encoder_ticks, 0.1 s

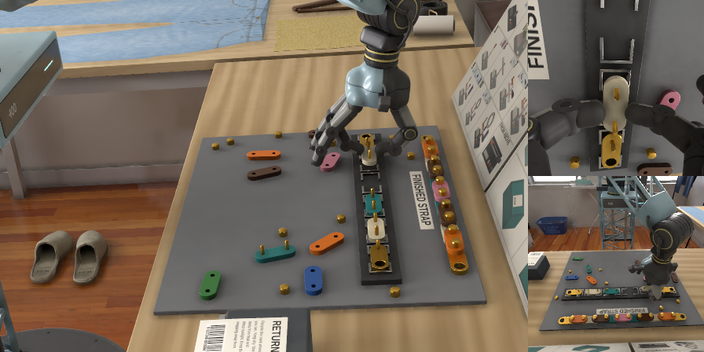R joints 21 63 46 89 -48 59 -140, 754 108 800, -15 0 -99, -99 -1 15, 18, tips 0 -22 158, 30 94 176, 0 19 160, -30 97 176. Torso joints 496. Camera 714 -1305 1512, -10 88 -47, 99 6 -9
2287,2767,2575,3063,1506,2715,458,18,0,-22,158,30,94,176,0,19,160,-30,97,176,496

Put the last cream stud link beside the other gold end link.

2287,2767,2573,3064,1507,2713,463,3,0,-18,156,30,94,176,0,12,157,-30,98,176,496
